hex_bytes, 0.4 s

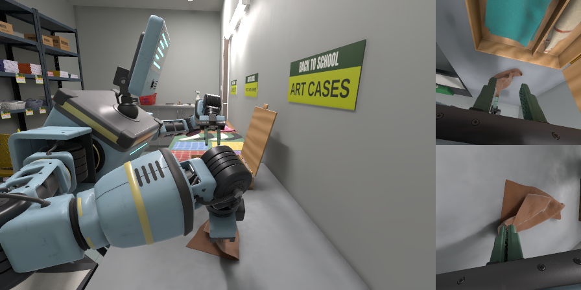R 8 312 452, -2 87 50, -6 -50 87, 2. L -18 214 932, 4 77 -63, 100 0 7, 40. Base. Camera 398, 0 23 97, 100 -2 0

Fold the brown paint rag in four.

73C7E277A800800800FFF7458378F78478AD875A2B800800800
